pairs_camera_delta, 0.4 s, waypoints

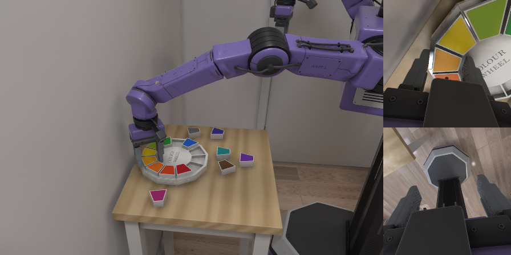R 318 -313 1108, 1 85 52, 40 -48 78, 94. L -127 96 937, 1 86 52, 93 -20 31, 56. Camera 606, -1 -85 -52

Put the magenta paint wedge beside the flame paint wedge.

R: position x=+0 y=+0 z=+0 | L: position x=+0 y=-12 z=-8 rotation rx=+0.0 ry=-0.1 rz=-0.1 grip=+2
